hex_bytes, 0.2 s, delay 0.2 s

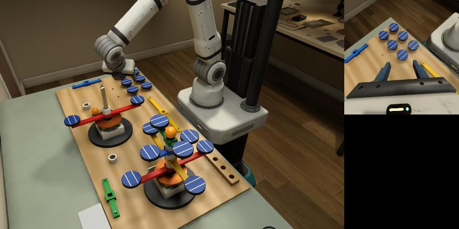R -184 539 906, 8 81 58, 99 0 -14, 62. Camera 1508, 0 63 78, 100 0 0

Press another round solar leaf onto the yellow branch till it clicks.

81F7FC93D7C5819862706
